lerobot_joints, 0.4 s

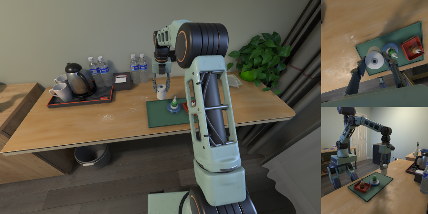R joints -5 43 6 69 -4 69 11, 631 86 152, 0 0 -100, 0 -100 0, 55. Torso joints 261. Camera 0 130 648, 69 -4 -72, -6 -100 0
{"j1.pos": -4.5, "j2.pos": 42.7, "j3.pos": 6.1, "j4.pos": 68.9, "j5.pos": -4.3, "j6.pos": 68.6, "j7.pos": 10.6, "grip.pos": 40, "t1.pos": 260.8}

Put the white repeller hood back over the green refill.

{"j1.pos": 1.0, "j2.pos": 35.8, "j3.pos": 5.9, "j4.pos": 73.1, "j5.pos": -3.4, "j6.pos": 71.5, "j7.pos": 4.8, "grip.pos": 39, "t1.pos": 260.8}
